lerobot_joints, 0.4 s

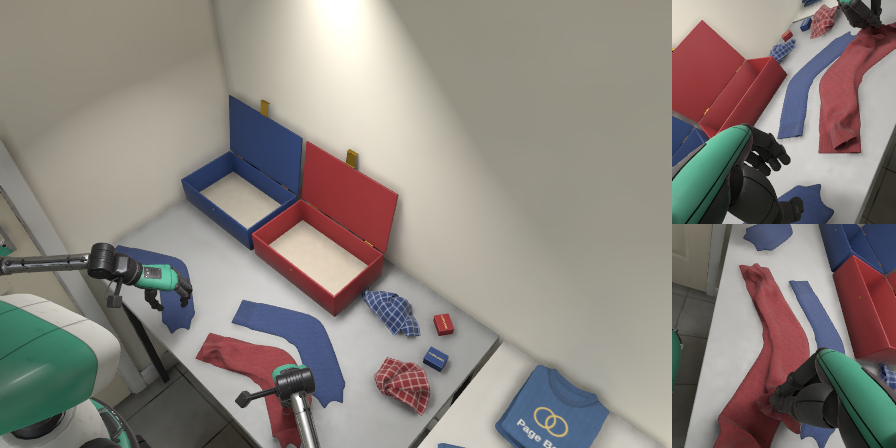R joints 63 58 -68 121 71 -65 -1, 417 -119 65, -10 -15 -98, 50 85 -18, 0, tips 14 47 124, 22 50 125, 1 51 126, -13 47 122, -27 49 109. L joints 116 99 -117 139 73 -49 13, 385 257 125, 1 1 -100, -86 52 -1, 40, tips 15 -20 124, 21 -75 126, 4 -75 125, -12 -75 122, -28 -77 109. Torso joints 230. Base. Camera 116 -561 1205, 50 47 -73, 67 -74 -1
{"right_j1.pos": 63.3, "right_j2.pos": 57.6, "right_j3.pos": -68.0, "right_j4.pos": 120.5, "right_j5.pos": 71.2, "right_j6.pos": -65.5, "right_j7.pos": -0.7, "right_grip.pos": 0, "right_thumb_x.pos": 13.5, "right_thumb_y.pos": 47.1, "right_thumb_z.pos": 124.3, "right_index_x.pos": 22.3, "right_index_y.pos": 49.7, "right_index_z.pos": 125.5, "right_middle_x.pos": 1.2, "right_middle_y.pos": 50.8, "right_middle_z.pos": 126.0, "right_ring_x.pos": -12.5, "right_ring_y.pos": 46.8, "right_ring_z.pos": 121.8, "right_little_x.pos": -27.2, "right_little_y.pos": 49.2, "right_little_z.pos": 109.0, "left_j1.pos": 115.9, "left_j2.pos": 99.4, "left_j3.pos": -117.1, "left_j4.pos": 139.1, "left_j5.pos": 72.5, "left_j6.pos": -49.4, "left_j7.pos": 12.6, "left_grip.pos": 42, "left_thumb_x.pos": 15.0, "left_thumb_y.pos": -19.5, "left_thumb_z.pos": 124.0, "left_index_x.pos": 20.6, "left_index_y.pos": -74.6, "left_index_z.pos": 125.6, "left_middle_x.pos": 3.7, "left_middle_y.pos": -74.8, "left_middle_z.pos": 125.0, "left_ring_x.pos": -12.3, "left_ring_y.pos": -75.0, "left_ring_z.pos": 121.7, "left_little_x.pos": -27.5, "left_little_y.pos": -77.0, "left_little_z.pos": 108.9, "t1.pos": 229.7, "forward.pos": 0.0, "left.pos": 0.0, "turn_left.pos": 0.0}

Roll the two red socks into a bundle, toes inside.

{"right_j1.pos": 63.1, "right_j2.pos": 57.6, "right_j3.pos": -68.0, "right_j4.pos": 120.5, "right_j5.pos": 71.0, "right_j6.pos": -65.3, "right_j7.pos": -0.7, "right_grip.pos": 0, "right_thumb_x.pos": 19.5, "right_thumb_y.pos": 80.3, "right_thumb_z.pos": 107.1, "right_index_x.pos": 18.5, "right_index_y.pos": 30.1, "right_index_z.pos": 115.9, "right_middle_x.pos": 4.7, "right_middle_y.pos": 40.1, "right_middle_z.pos": 120.4, "right_ring_x.pos": -12.6, "right_ring_y.pos": 46.8, "right_ring_z.pos": 121.9, "right_little_x.pos": -27.1, "right_little_y.pos": 49.2, "right_little_z.pos": 109.0, "left_j1.pos": 115.9, "left_j2.pos": 99.4, "left_j3.pos": -117.1, "left_j4.pos": 139.1, "left_j5.pos": 72.5, "left_j6.pos": -49.4, "left_j7.pos": 12.6, "left_grip.pos": 42, "left_thumb_x.pos": 14.9, "left_thumb_y.pos": -19.6, "left_thumb_z.pos": 124.0, "left_index_x.pos": 20.6, "left_index_y.pos": -74.5, "left_index_z.pos": 125.6, "left_middle_x.pos": 3.9, "left_middle_y.pos": -74.8, "left_middle_z.pos": 124.6, "left_ring_x.pos": -12.4, "left_ring_y.pos": -75.2, "left_ring_z.pos": 121.8, "left_little_x.pos": -27.4, "left_little_y.pos": -76.7, "left_little_z.pos": 108.7, "t1.pos": 229.7, "forward.pos": 0.0, "left.pos": 0.0, "turn_left.pos": 0.0}
